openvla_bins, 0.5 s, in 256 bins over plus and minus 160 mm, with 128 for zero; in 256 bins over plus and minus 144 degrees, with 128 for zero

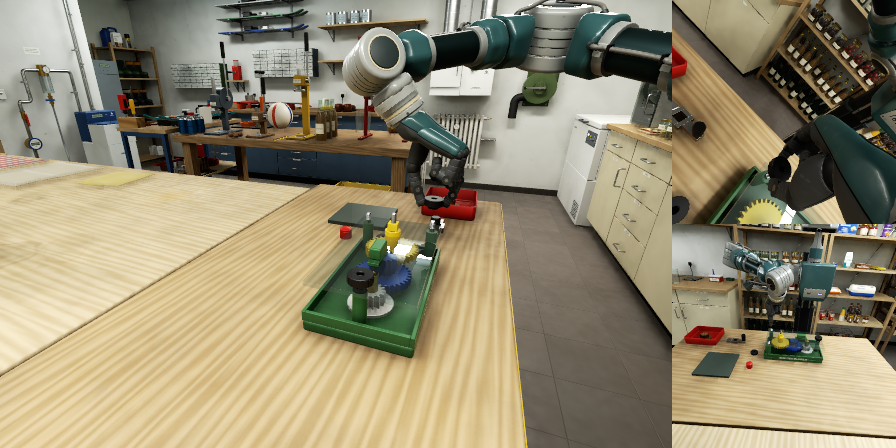R 156 -40 553, 0 93 37, 99 6 -15, 13, tips 15 27 124, 16 66 125, 7 45 62, -10 43 56, -22 42 51. Base. Camera 290, -1 -93 -37

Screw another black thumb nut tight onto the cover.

128 137 128 128 111 121 0 128 128 128 128 128 128 128 128 128 128 128 128 128 128 128 128 128 128
